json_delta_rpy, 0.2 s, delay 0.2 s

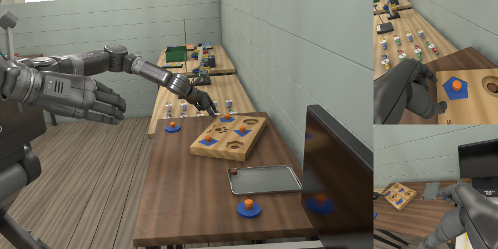R 460 -100 1174, -24 74 -63, 96 29 -2, 96, tips 15 -12 123, 21 106 124, 4 106 125, -13 107 122, -28 104 102. L 485 626 886, 54 11 -84, 21 -98 0, 28, tips 15 -17 124, 15 -77 126, 7 -44 71, -10 -40 63, -22 -40 55. Camera 878 -621 1377, -36 85 -38, 93 35 -8

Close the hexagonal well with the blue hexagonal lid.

{"right": {"position": {"x": -0.4, "y": 0.1, "z": 0.2}}, "left": {"position": {"x": -40.1, "y": -15.7, "z": -0.7}, "rotation": {"roll": 0.1, "pitch": 0.0, "yaw": -1.6}, "grip": 0.30, "ring": {"ring_x": 0.0, "ring_y": -0.1, "ring_z": 1.1}, "little": {"little_x": 0.3, "little_y": -0.3, "little_z": 1.2}}}
